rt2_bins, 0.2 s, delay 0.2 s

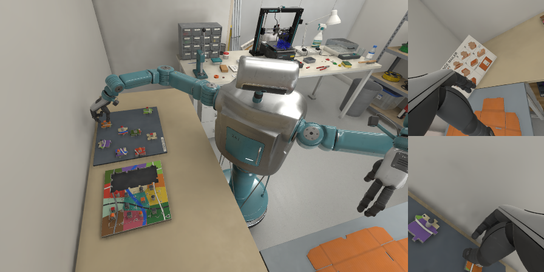R 476 -665 895, 0 1 -100, 73 -68 -1, 13, tips 15 27 125, 15 67 126, 7 43 74. L 360 421 1127, 0 0 -100, -100 0 0, 96, tips 15 12 123, 21 -106 124, 4 -106 125. Base. Camera 863 223 1578, -62 -40 -68, -58 81 5

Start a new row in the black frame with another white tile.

0 119 113 124 127 129 138 223 128 128 128 128 128 128 128 128 128 128 128 128 128 128 128 0 128 128 128 128 128 128 128 128 128 128 128 128
